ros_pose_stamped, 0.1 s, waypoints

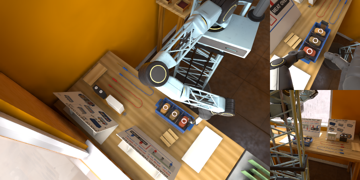R 471 93 208, 7 -54 -84, -98 -19 4, 57, tips 0 -41 165, 30 125 157, 0 39 168, -30 124 157. Base. Camera 950 11 1526, -33 -22 -92, -43 90 -6
pose: {position: {x: 0.4706, y: 0.0933, z: 0.2078}, orientation: {x: 0.744, y: -0.605, z: 0.206, w: 0.194}}
gripper: {position: 0.0566}
thumb: {thumb_x: 0.0000, thumb_y: -0.0405, thumb_z: 0.1647}
index: {index_x: 0.0303, index_y: 0.1246, index_z: 0.1571}
middle: {middle_x: 0.0000, middle_y: 0.0394, middle_z: 0.1676}
ring: {ring_x: -0.0303, ring_y: 0.1244, ring_z: 0.1567}
base: {forward: 0.0000, left: 0.0000, turn_left: 0.000}

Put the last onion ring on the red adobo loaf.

pose: {position: {x: 0.4661, y: 0.0943, z: 0.2242}, orientation: {x: 0.739, y: -0.603, z: 0.216, w: 0.208}}
gripper: {position: 0.0902}
thumb: {thumb_x: 0.0000, thumb_y: -0.0594, thumb_z: 0.1762}
index: {index_x: 0.0303, index_y: 0.1245, index_z: 0.1572}
middle: {middle_x: 0.0000, middle_y: 0.0568, middle_z: 0.1781}
ring: {ring_x: -0.0303, ring_y: 0.1239, ring_z: 0.1574}
base: {forward: 0.0002, left: 0.0000, turn_left: 0.000}
